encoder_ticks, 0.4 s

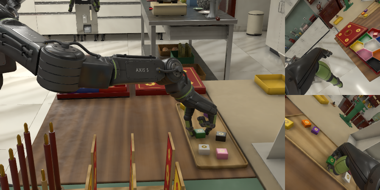R joints 45 78 -57 87 60 -46 38, 499 -529 20, 0 0 -100, 94 -33 0, 15, tips 15 26 124, 15 69 125, 6 43 74, -10 40 66, -21 39 60. L joints 75 57 -42 100 85 -89 3, 500 274 275, 1 0 -100, -82 57 0, 96, tips 15 12 123, 21 -106 124, 4 -106 125, -13 -107 122, -28 -104 102. Torso joints 323. Base. Camera -118 -1213 495, 49 79 -37, 85 -53 -1
2563,2930,1395,3036,2725,1521,2475,15,15,26,124,15,69,125,6,43,74,-10,40,66,-21,39,60,2905,2696,1569,3185,3010,1035,2085,96,15,12,123,21,-106,124,4,-106,125,-13,-107,122,-28,-104,102,323,0,0,2048

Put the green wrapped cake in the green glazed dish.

2563,2930,1395,3036,2725,1521,2475,0,16,32,123,16,63,124,6,43,71,-10,40,63,-20,39,57,2905,2696,1569,3185,3010,1035,2085,96,15,12,123,21,-106,124,4,-106,125,-13,-107,122,-28,-104,102,323,0,0,2048
